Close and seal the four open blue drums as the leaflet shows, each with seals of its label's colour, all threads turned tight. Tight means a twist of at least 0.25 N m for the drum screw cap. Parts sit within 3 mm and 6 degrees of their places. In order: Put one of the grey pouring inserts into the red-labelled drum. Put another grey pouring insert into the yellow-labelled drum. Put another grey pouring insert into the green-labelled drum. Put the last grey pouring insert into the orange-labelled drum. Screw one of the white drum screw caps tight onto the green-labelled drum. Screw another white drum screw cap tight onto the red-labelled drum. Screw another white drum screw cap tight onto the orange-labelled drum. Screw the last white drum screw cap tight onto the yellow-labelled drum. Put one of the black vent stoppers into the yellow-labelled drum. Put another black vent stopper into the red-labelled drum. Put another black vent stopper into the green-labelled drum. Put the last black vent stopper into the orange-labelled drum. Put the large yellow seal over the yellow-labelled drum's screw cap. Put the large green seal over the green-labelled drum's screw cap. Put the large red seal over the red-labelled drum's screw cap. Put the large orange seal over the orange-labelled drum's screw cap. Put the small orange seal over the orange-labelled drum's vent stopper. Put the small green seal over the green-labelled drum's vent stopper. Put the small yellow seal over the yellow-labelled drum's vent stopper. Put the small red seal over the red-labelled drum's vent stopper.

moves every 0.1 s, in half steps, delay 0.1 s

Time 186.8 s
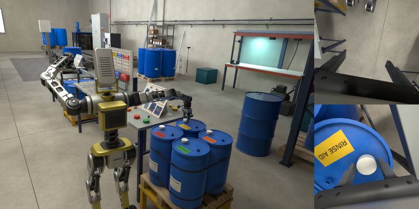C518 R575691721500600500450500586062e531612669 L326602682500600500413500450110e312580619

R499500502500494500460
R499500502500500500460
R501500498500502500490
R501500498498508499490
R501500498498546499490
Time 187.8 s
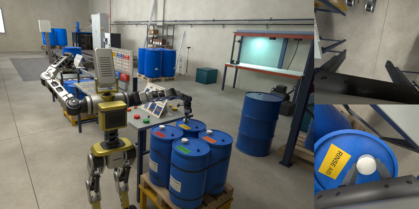C518 R575691722500600500529500596048e531611670 L326602682500600500413500451110e312580619

R500500500500618500500e502502496
R500500500500620500500
R500500500500620500500
R501500498500618500500
R500500500500618500500
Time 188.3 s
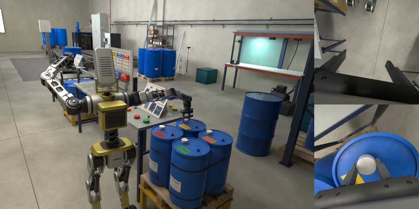C518 R575691722500600500596500528048e531611670 L326602682500600500413500451110e312579619

R500500500500620500500
R500500500500620500500
R501500498500618500500
R501500498500618500500
R501500498500618500500
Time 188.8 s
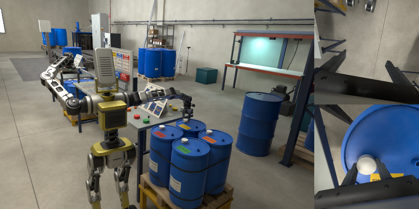C518 R575691722500600500560500420048e530610671 L326602682500600500413500450110e312579619

R500500500500618500500
R501500498500620500500
R501500498500620500500e501502498
R501500498500618500500
R501500498500618500500
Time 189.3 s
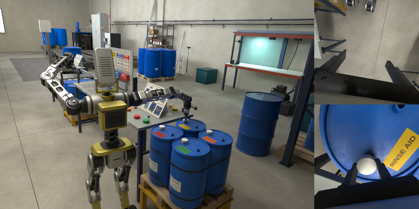C518 R575691722500600500456500410048e530610671 L326602682500600500413500450110e312580619

R501500498500618500500
R501500498500620500500
R501500498500620500500
R501500498498618499500
R501500498498612499500
